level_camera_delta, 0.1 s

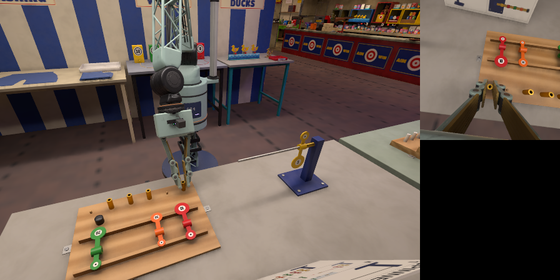R -90 505 563, 15 91 -39, -94 0 -35, 15. Camera 547, 1 52 86, 100 -1 0

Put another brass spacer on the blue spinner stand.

R500488500500500500485
